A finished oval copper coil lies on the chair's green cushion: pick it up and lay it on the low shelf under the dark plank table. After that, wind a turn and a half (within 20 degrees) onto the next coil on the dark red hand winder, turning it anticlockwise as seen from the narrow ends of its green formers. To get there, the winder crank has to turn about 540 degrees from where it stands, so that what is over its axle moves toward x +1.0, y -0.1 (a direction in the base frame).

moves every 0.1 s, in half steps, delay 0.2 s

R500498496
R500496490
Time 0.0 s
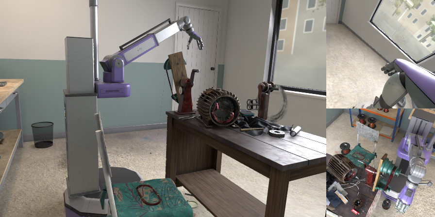C511 R565468766500600500591500542093t515490622i521603619m504605623r487605619l472601598e523430739

R499496478
R500494456498500502500
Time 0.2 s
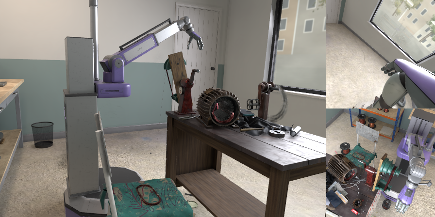C511 R565467765500600500591500542093t515490622i521603619m504605623r487605619l472601598e523430738

R501490432
R500488410498500502500
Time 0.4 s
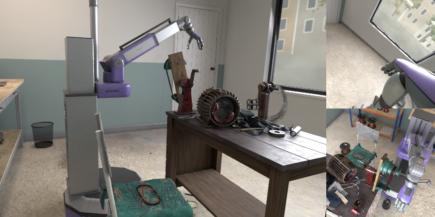C511 R565467762499600499591501541093t515490622i521603619m504605623r487605619l472601598e523429735

R501486394496500504500
R503486386
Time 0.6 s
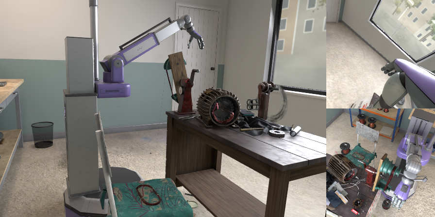C511 R565466753499600499591502542093t515490622i521603619m504605623r487605619l472601598e523428728

R503486386496500504500
R501488384494500504500
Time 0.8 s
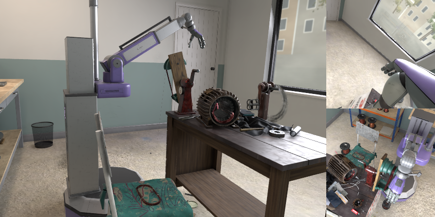C511 R566465742497600498591503542093t515490622i521603619m504605623r487605619l472601598e524427719

R499488386
R497490384496502502500
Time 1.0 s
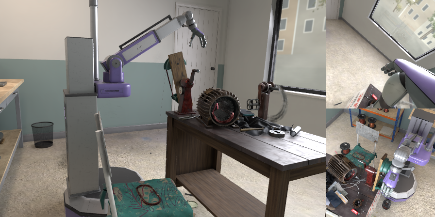C511 R566464730496600496591505542093t515490622i521603619m504605623r487605619l472601598e524426709

R497494384496502504500
R495496386494500504500
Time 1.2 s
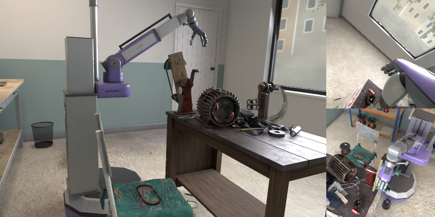C511 R566463718495600495591506541093t515490622i521603619m504605623r487605619l472601598e524425700

R493500386
R491506384496502502500
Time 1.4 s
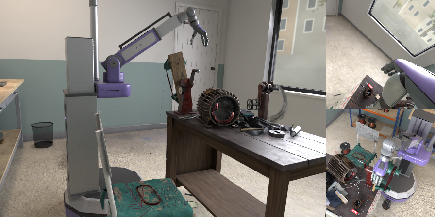C511 R565462706494600494591508541093t515490622i521603619m504605623r487605619l472601598e524424690

R487512386496502502500
R485516389494502500500
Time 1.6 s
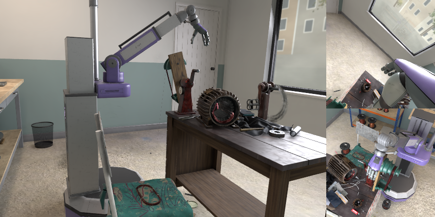C511 R564463694493600493591509541093t515490622i521603619m504605623r487605619l472601598e523425681

R481522389494502500500
R479526393496504500500
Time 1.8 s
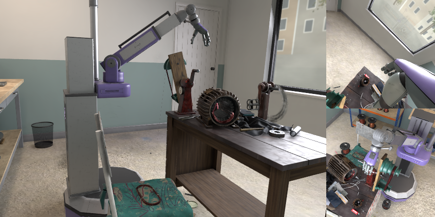C511 R563465682493599492591510540093t515490622i521603619m504605623r487605619l472601598e522426672

R477532393496504500500
R473536395496504500500
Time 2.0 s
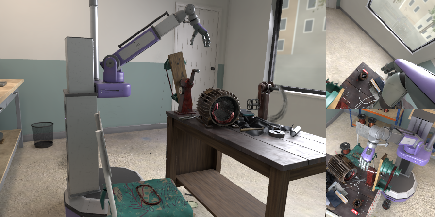C511 R561468671493599491592510539093t515490622i521603619m504605623r487605619l472601598e520429663

R471538397496504498500
R469542399496504498500
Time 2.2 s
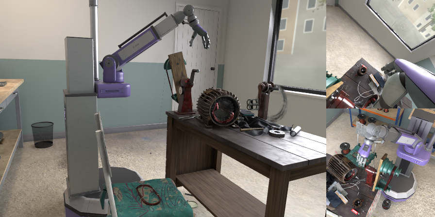C511 R558471660493599490592511538093t515490622i521603619m504605623r487605619l472601598e517432655

R469546399494504498500
R467548403494504498500
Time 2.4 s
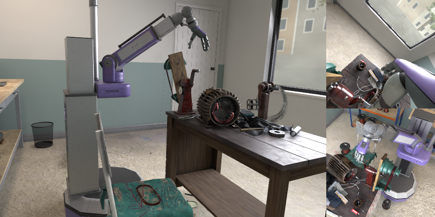C511 R555476650494599489593510536093t515490622i521603619m504605623r487605619l472601598e513437647

R465550403496506496500
R462552406496506496500
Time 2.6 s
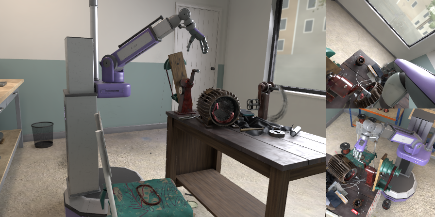C511 R552481639494599487593510535093t515490622i521603619m504605623r487605619l472601598e510441639

R460552408496504496500
R460552410494504496500
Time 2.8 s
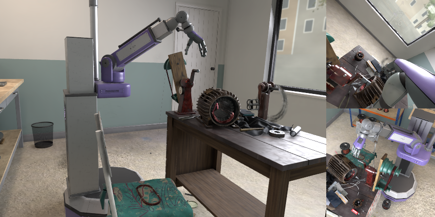C511 R548486629496599487594509533093t515490622i521603619m504605623r487605619l472601598e505446632

R460554412494504496500
R458556412496504496500
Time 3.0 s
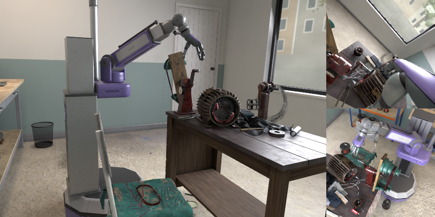C511 R544492620497599485595508531093t515490622i521603619m504605623r487605619l472601598e501451626

R456556412496504496500
R454554414496504496500
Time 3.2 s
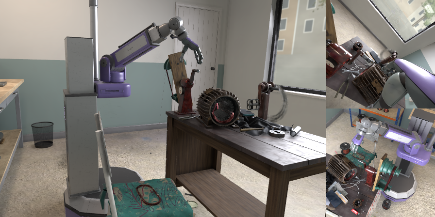C511 R539498610498599484595507530093t515490622i521603619m504605623r487605619l472601598e496457619

R452554416496504496500
R450554414496504498500
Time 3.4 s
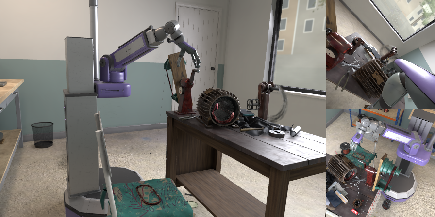C511 R535504601500599483596505529093t515490622i521603619m504605623r487605619l472601598e491462613

R450554414496502498500
R448554414
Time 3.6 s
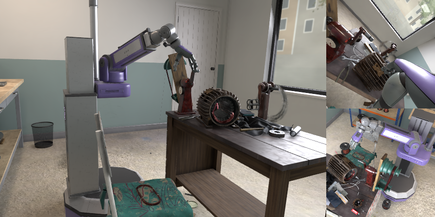C511 R529510592501598482596504527093t515490622i521603619m504605623r487605619l472601598e486467606

R448552416
R448552416
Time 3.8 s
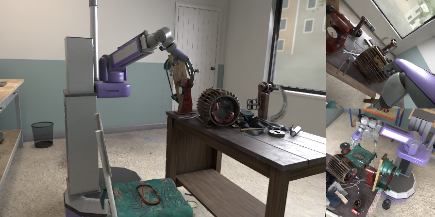C511 R524515583501598482596504527093t515490622i521603619m504605623r487605619l472601598e482472599

R446552416498500500500
R446552416500500498500
